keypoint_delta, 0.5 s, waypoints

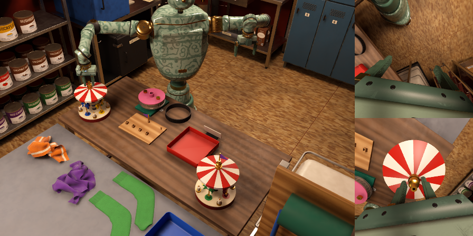R -530 1126 1623, -1 100 0, -100 -1 -4, 38. L 427 1010 1795, 0 100 0, 98 0 19, 110. Base. Camera 1352, 0 65 76, 100 -1 0

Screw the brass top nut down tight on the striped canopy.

R500500499462501495538501507 L500500500
